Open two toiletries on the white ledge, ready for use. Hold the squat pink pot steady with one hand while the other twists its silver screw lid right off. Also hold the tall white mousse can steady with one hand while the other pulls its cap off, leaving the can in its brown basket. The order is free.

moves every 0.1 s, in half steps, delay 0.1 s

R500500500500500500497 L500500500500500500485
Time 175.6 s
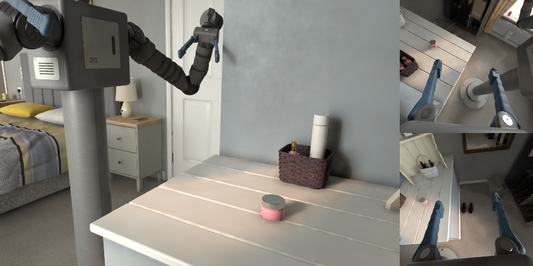C513 R430486356571556456452493413124e337519388 L497495524479559422402490519124e487527614

R513502501501502498500 L488510500498508496500
R534508502502502497494 L471526501495520492469
R563516504504504493500 L447548502491536487500
R587522508506506490497 L422568503486552482478
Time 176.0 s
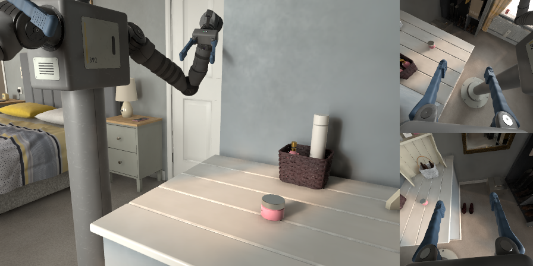C513 R433487356571555456451494413118e338519388 L495498524476558422403493525093e486528614

R604528511507508485500 L406578507479560480500e429556519
R613530516506508483497 L398580512471566482500e419556520
R615532520506506480500 L398576516466566486500e415554520
R614532525504506479497 L401572518460564492500e415544522
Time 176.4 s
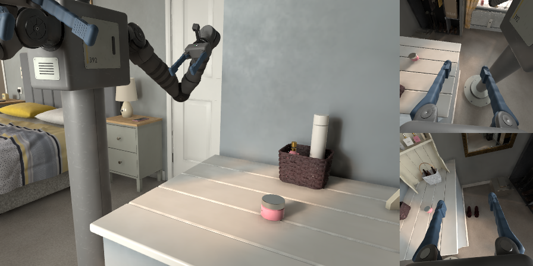C513 R450491357573552455447502415112e342516384 L480510525456552427417508555079e476536617

R613536531502504478500 L405562523456560498500e415538522
R609538538502502478497e550516489 L412552527452556505500e418532522
R606538545500500477500e558534498 L423538532447550514500e421528517
R603538550499498476497e568556508 L433524536442544520500e426526513
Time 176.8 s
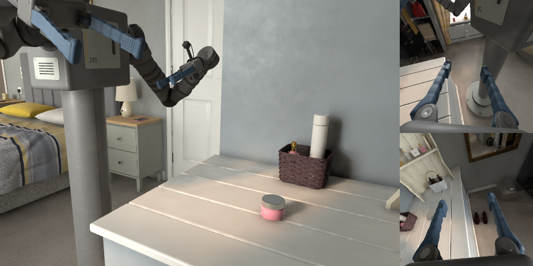C513 R468498362577544454445509417106e349515381 L464520529433535435440526576079e461544621

R603536558498496477500e577570520 L444512536441536527500e430524506
R600534563498494477497e584584532 L458500537441528534500e434524499
R600530567497494479500e590586540 L472490537441520541500e437526491
R598530569496494481497e588584548 L484482537444514545500e437528484
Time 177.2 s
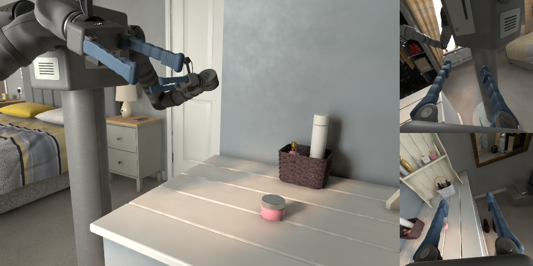C513 R487504373583532455448516416100e365529384 L455522536417497444449545574079e446549622

R597528571495492482500e587576553 L497476536443506549500
R596528572496492483497 L507472535446502551500
R595526574495490485500 L516472534447496554500
R595526574495490485497 L525472535449494555500
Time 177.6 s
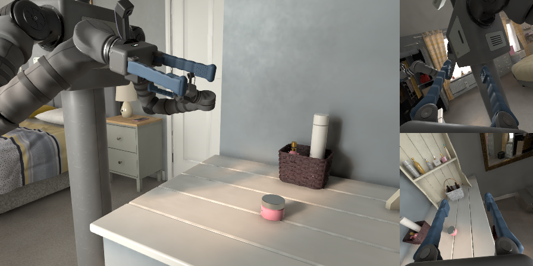C513 R503509384588524458453518413094e379540393 L455518542423457453437549559079e435555617

R593526575494488487500 L535476531451488556500
R591526576494486487497e558534546 L544480528453484556500
R591526576493482489500e554526541 L553486521457478558500
R591528576493480489497 L563490516461476558500
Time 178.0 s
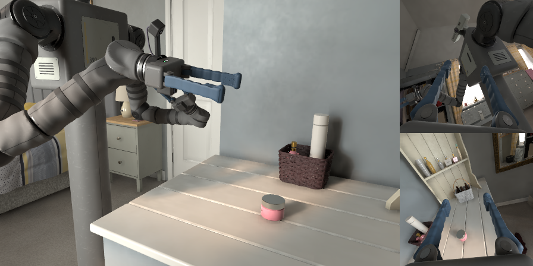C513 R518513396592516464461518410088e390546401 L462514547446424464418540541079e423560608

R590526578493478489500 L575496505466470561500
R589528580493476489497 L585502492473466561500
R589528580494474491500 L596508478482462562500
R589530580494472491497 L609512462491458563500
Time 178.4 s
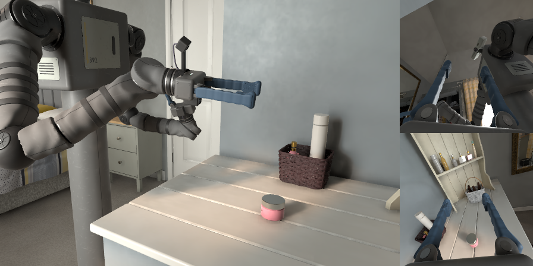C513 R532517408596510473472517405082e396548404 L473514547476407472404518522079e414563599

R588528579494470494500e550490508 L618518447501458562500
R585530582494468494500 L627522433511456561500
R585528582493466496500 L630528421521458560500e470504443
R584530584494464499500 L631532412529460556500
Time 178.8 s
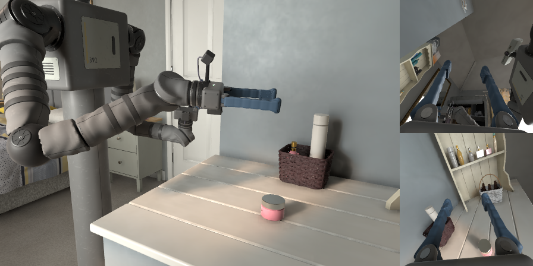C513 R546522421599505489489514402079e405547407 L492517538515405471401485498079e406565587

R583530585494462501500 L627536407535464553500
R581530586495462504500 L626538404538466548500
R580530588493462507500 L623540402543468544500
R576528590493464512500 L622542404548470540500
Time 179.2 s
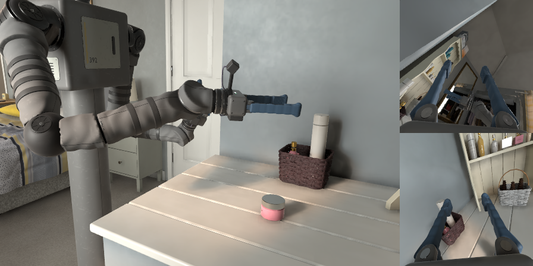C513 R560527436599505510509510401079e416540405 L513522523547420462412461474079e404566578

R575528592492466516500 L619544405552472537500
R572526592491468522500 L620548407553472536500
R569524593487472528500 L620550410555474532500
R566522594483476532500e616344518 L622552414556474531500
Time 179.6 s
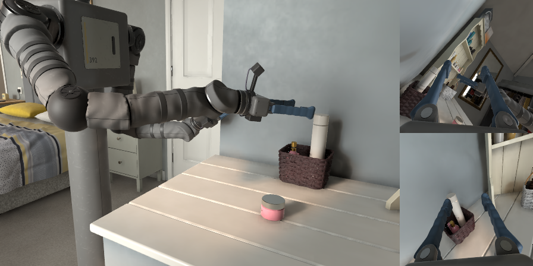C513 R573532452595514528527507404079e431525403 L533530507568444453427455449079e409567570

R557520593480482535500e612340540 L626554423558476527500
R549518587479488537500e605340559 L628556432560478526500
R539512574479494534500e590350568 L631558438562478522500
R528506560481498530500 L633558446564480522500e668480537
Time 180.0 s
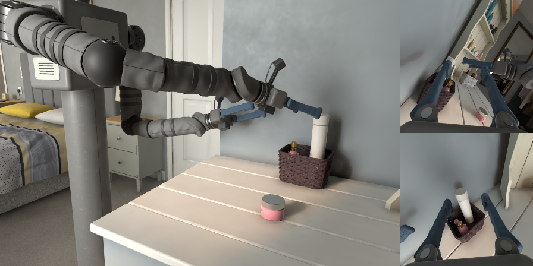C513 R583535469586536535536503407079e453495411 L556540493582474449443466425079e431568568

R518502539484500521500 L631556453563482520500e673468533
R508500521 L623552462563484520500e671456529
R502502508496502507500 L607546473556486516500e648452520
L586536483548490514500e619454513
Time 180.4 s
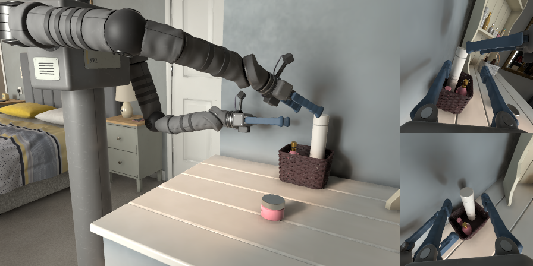C513 R585535474583546532536500407079e459484418 L576549485588500453453488412079e456563571

R499500502499500502500 L558524494534494510500e582464509
L532512499520496506500e546478505
Le520490506
R499500502 L504500500
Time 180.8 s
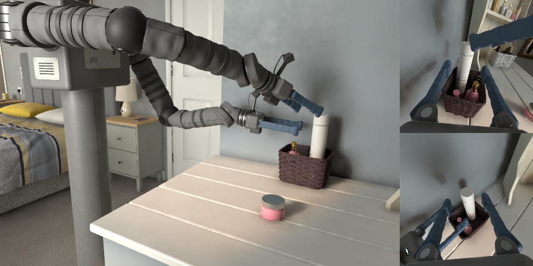C513 R585535474583547532536500407079e459484418 L583552485590510456456500410079e466559571

hold
hold
R516512505502502497496 L521502492500500500497
R532522509504504493493 L544506483500500500494
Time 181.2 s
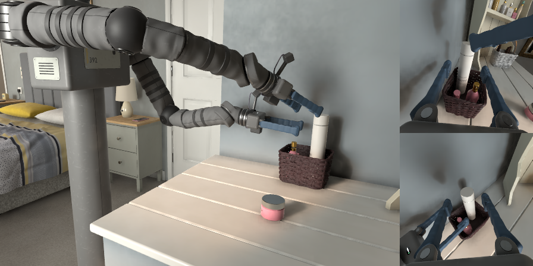C513 R585535474582547532536500407079e459484418 L584552485590510457457500410079e467558572

R551534516504504490500 L565510472
R559534518504506490490 L572510467
R556532521503504492500 L567508469
R549526516503504492497 L559508473501502503494
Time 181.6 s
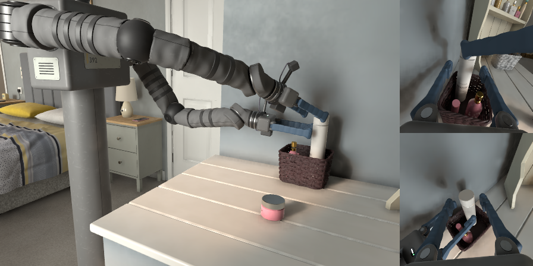C513 R593540477585542531534500406069e462489426 L594554480590510457457500410073e472555566

R536520513e523490583 L542506479
R529508506500504496500e519482571 L530504486
Re513480551 L517502492500500500500
R510496499
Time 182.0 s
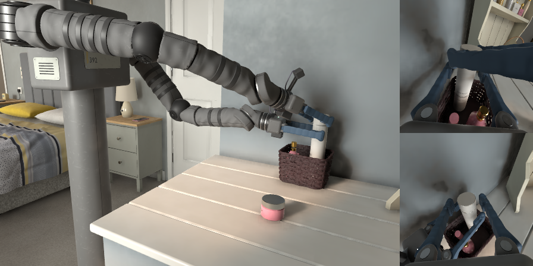C513 R599544479587540530533500405066e466488440 L601555477589511456456500410067e479550560

hold
R503498499500500500468 L500500500500500500468
hold
hold
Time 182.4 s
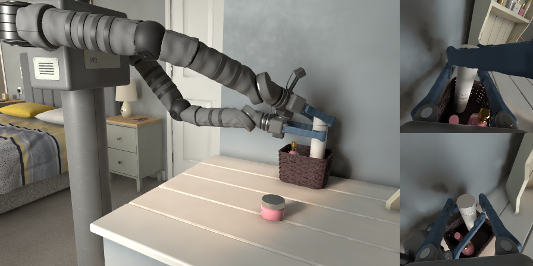C513 R600543479587539530532500405066e467487443 L601555477589510456456500410066e479550559

hold
hold
L500500500
hold
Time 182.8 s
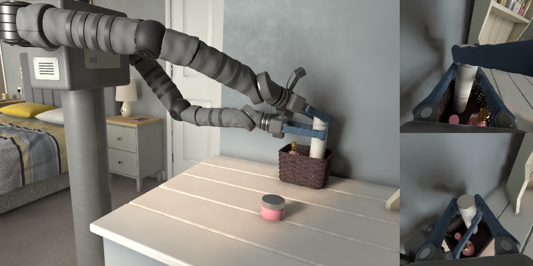C513 R600543479587539530532500405042e467486444 L601555477589510456456500410040e479550559

hold
hold
hold
R498496499
R498492499
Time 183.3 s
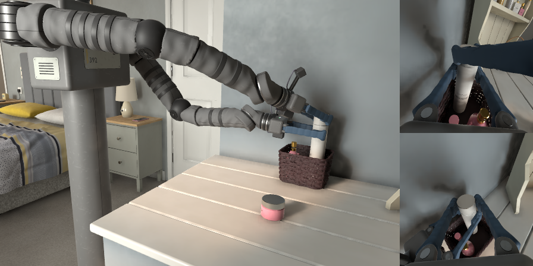C513 R600543479587539530532500405042e467486444 L601555477589511456456500410040e479550559

R498484499
R500478500
R500468500
R499466502
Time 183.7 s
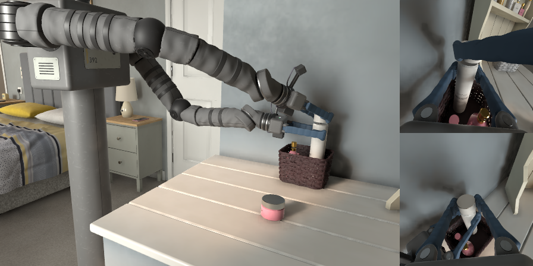C513 R600541479587539530532500405042e467485442 L601555477589511456456500410040e479550559

R500458500
R500458500
R499468502
hold
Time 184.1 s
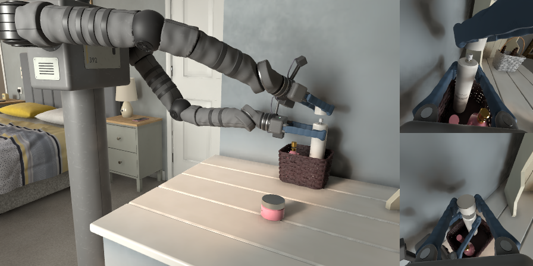C513 R600533479587539530532500405042e467480440 L601555477589510456456500410040e479550559

hold
hold
hold
R493492474500502500500
R484486447500504500500
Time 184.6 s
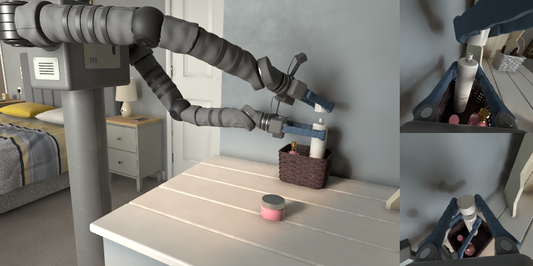C513 R599533479587540530532500405042e467480438 L601555477589510456456500410040e479550559

R470492413500506500500
R457510395498508499500
R452542396499510497500
R450574407499512497500
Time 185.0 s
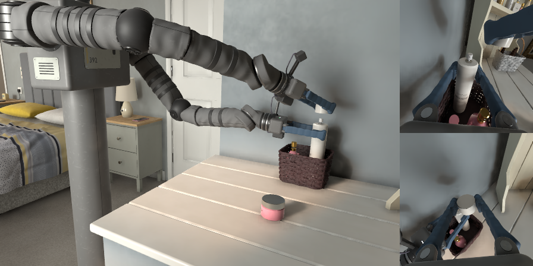C513 R593534463588540525528499404042e460486420 L601555477589510456456500410040e479550559

R454602426499512497500
R458618443499512497500
R459628456499514497500
R460632466501514498500
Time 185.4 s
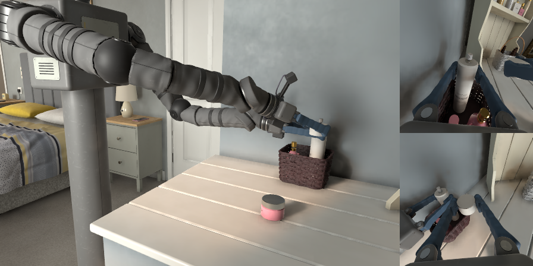C513 R586552453590539519521499402042e451505413 L601555477589511456456500410040e479550559

R461632471501514498500
R461632471501516498500
R462628474501518498500e449618548
R465618473503518499500e451608556
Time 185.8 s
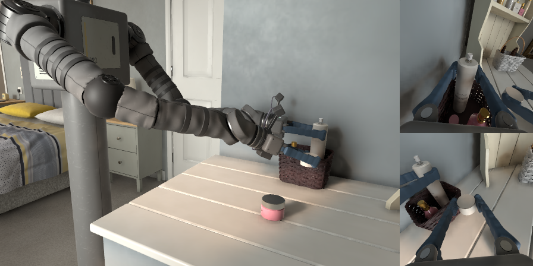C513 R580571448591539513514499401042e445520415 L601555477589511456456500410040e479550559

R475602480501514498500e464584558
R485584486500508500500e480556554
R493562496e493534545
R497544501e500520533
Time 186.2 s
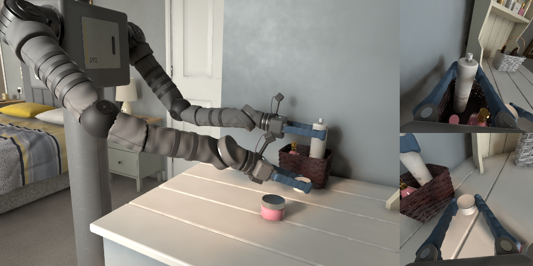C513 R576589445592539507507500400042e439536426 L601555477589511456456500410040e479550559

R499526502
R500514500500500500530 L500500500500500500538
R500506500
hold
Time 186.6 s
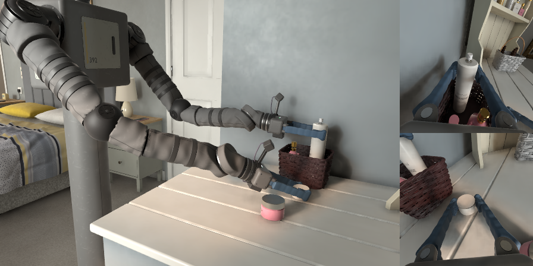C513 R576592445592539507507500400043e439537429 L601555477589510456456500410043e479550559

hold
hold
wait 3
R487478499 L478500509500498500500e477518507
R474458496503502502500 L454500521498498499500
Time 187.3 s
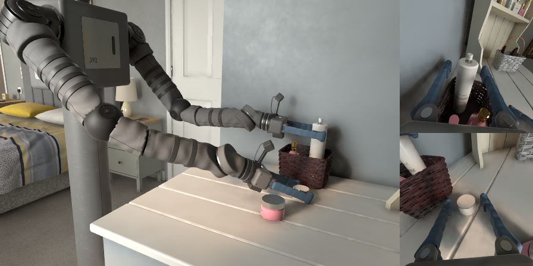C513 R576592445592539507507500400072e439537429 L601555477589510456456500410078e479550559

R463442491516510508500 L419500534498496499500
R464442487534518517500 L398498547498494496500
R472454485552528526500 L383500552495492497500
R479466480565538531503 L377502550494494499500e382556544
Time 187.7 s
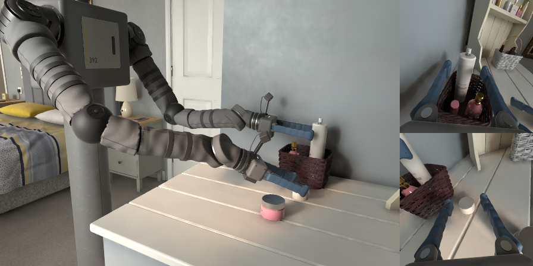C513 R571583443590543505500511401072e434535416 L588555482590510458458500409078e466558567

R487476480570546535500 L374508527493502500500e392544543
R491480478571552533500 L375516500493512500500
R492482479568556531500 L382526462496526500500
R492484479566560527500 L392534432496534500503
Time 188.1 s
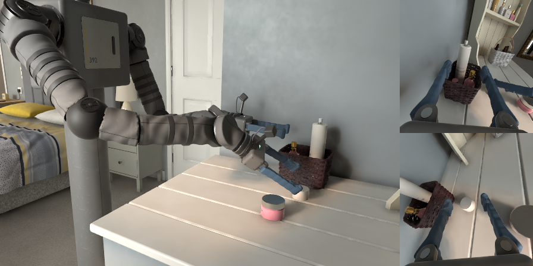C513 R569579440582557502471546416075e436532415 L568556486589508456456496410078e451564575

R492486479564564526500 L404540409497542498500
R492488479563566523500 L411544397498546496504
R492488476560568521500 L419546392498546496500
R493490477559570518503 L423546390498546496500
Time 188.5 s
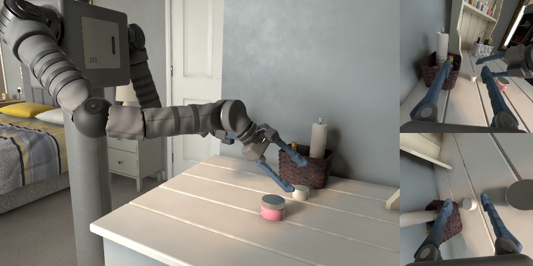C513 R567577436573568498439564454075e439533420 L552563472577506437437495422082e451564579

R492490479556572516500 L424546388499546494500
R492492479554574515500 L425546389497546493505
R491492480554576512500 L428542396498542492500
R492492479552578511500 L434540406498538492500
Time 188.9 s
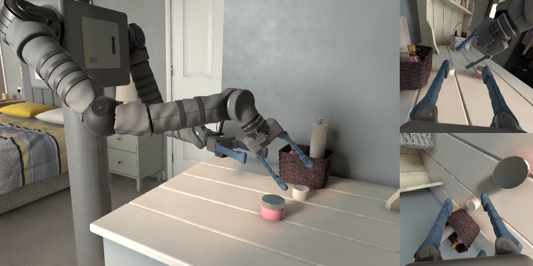C513 R566575433564576494424565504078e442533427 L539570454559503420420497440087e455563574

R492494479553578510500 L443532422500532493500
R493494481551578509500 L455526441499526494500
R491496480550580508500 L471514463
R490496482548580506503 L486508482
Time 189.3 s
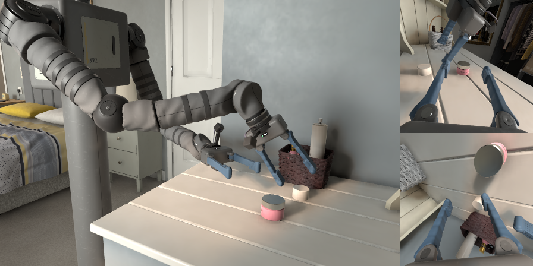C513 R565574430557581491431554549078e445532431 L531575442546500411411500454087e456563569

R488496481548580506500
R489496484546580505500
R488498481546582505500
R489498484546582505500
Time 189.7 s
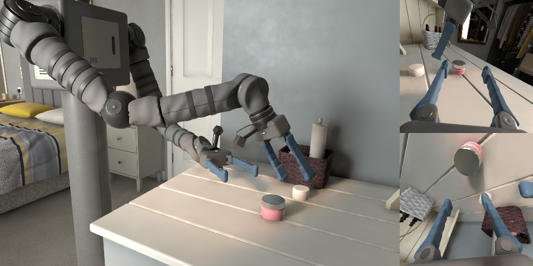C513 R563573426549587490466529589080e449530437 L529576440543500410410500457087e456563568

R486498482546582505500
R486498484545582504500
R483500485545582504500
R483500485545584504500
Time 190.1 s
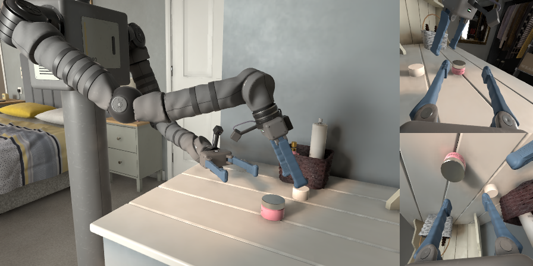C513 R561573424543590492505506600081e451528440 L529576440543500410410500457087e457563568

R482502484545584504500
R483500485543582506503
R481502486543582506500
R481502486544582509500
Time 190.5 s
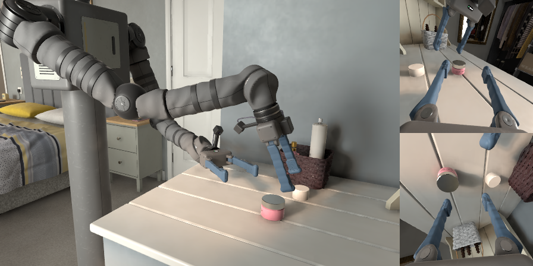C513 R558573421538593497555480581081e454525443 L529576440543500410410500457087e457563568

R479504489544582509500
R478502486543582510500
R477504488545582512500
R475504487544582513500
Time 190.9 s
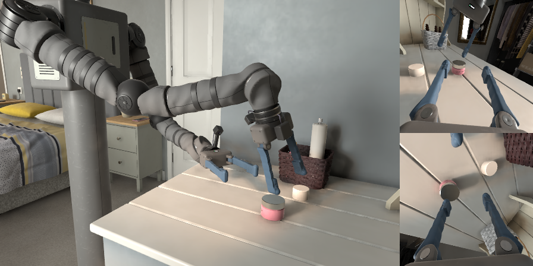C513 R554574419533594504586468540084e455523444 L529576440543500410410500457087e457563568

R474504489545582514500
R471504489544580516503
R471504489546580517500
R469504490545578519500
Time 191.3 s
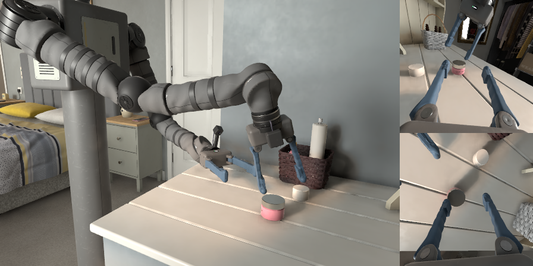C513 R551574417530594513595470495084e456521444 L529576440543500410410500457087e457563568

R470504491544574520500e503492488
R472504492539566520500
R476504492533554519500
R483502494526542514500
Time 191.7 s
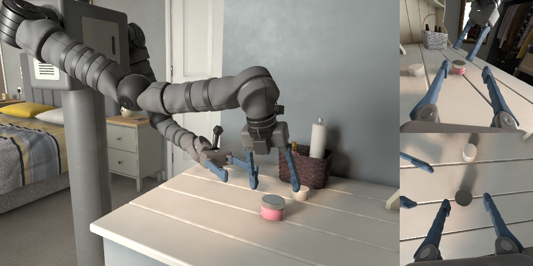C513 R545575415528593525583490446087e456520443 L529576440543500410410500457087e457563568

R489502498517526511500
hold
R498500499
hold
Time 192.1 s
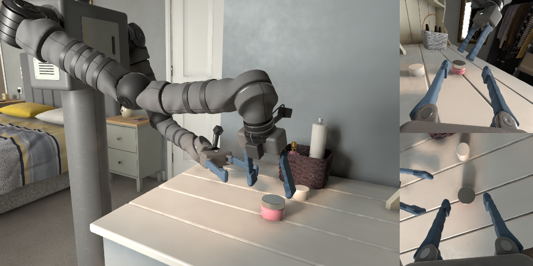C513 R543575415527591530574500433087e457519442 L529576440543500410410500457087e457563568

hold
hold
R506518506500500500496
R512534510500500500492
